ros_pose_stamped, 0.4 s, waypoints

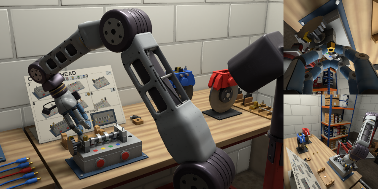R 641 -381 142, -48 1 -88, -1 -100 0, 10, tips 19 -12 146, 18 14 146, -18 3 143, -18 -6 143. Base. Camera 550 650 591, -11 -95 -30, -99 12 -1
pose: {position: {x: 0.6413, y: -0.3811, z: 0.1416}, orientation: {x: -0.969, y: 0.005, z: 0.247, w: 0.003}}
gripper: {position: 0.0098}
thumb: {thumb_x: 0.0187, thumb_y: -0.0120, thumb_z: 0.1455}
index: {index_x: 0.0184, index_y: 0.0138, index_z: 0.1458}
middle: {middle_x: -0.0184, middle_y: 0.0035, middle_z: 0.1428}
ring: {ring_x: -0.0184, ring_y: -0.0056, ring_z: 0.1432}
base: {forward: 0.0000, left: 0.0000, turn_left: 0.000}

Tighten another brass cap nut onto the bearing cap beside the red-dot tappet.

pose: {position: {x: 0.6472, y: -0.3691, z: 0.1405}, orientation: {x: -0.849, y: 0.467, z: 0.214, w: 0.125}}
gripper: {position: 0.0000}
thumb: {thumb_x: 0.0186, thumb_y: 0.0197, thumb_z: 0.1259}
index: {index_x: 0.0184, index_y: -0.0309, index_z: 0.1135}
middle: {middle_x: -0.0184, middle_y: -0.0316, middle_z: 0.1154}
ring: {ring_x: -0.0184, ring_y: 0.0307, ring_z: 0.1157}
